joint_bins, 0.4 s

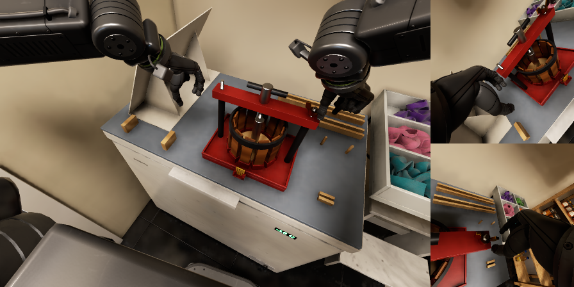R joints 143 14 -136 111 101 -73 124, 495 -122 250, 0 0 -100, 66 -75 0, 17, tips 13 19 104, 13 59 105, 6 37 55, -8 35 48, -18 35 44. L joints 129 65 -116 129 85 -58 41, 455 190 253, 1 0 -100, -91 42 -1, 39, tips 13 -13 105, 20 -64 105, 5 -65 105, -9 -34 55, -18 -33 50. Torso joints 733. Base. Head 17 52. Camera 125 23 546, 58 18 -79, 29 -96 0

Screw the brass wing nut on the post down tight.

120 138 123 114 114 137 100 85 128 127 128 128 130 128 128 128 131 128 128 131 128 127 130 128 128 128 128 128 128 128 124 128 128 128 128 128 128 128 128 128 128 128 128 128 128 128 128 128 128 128 128 128
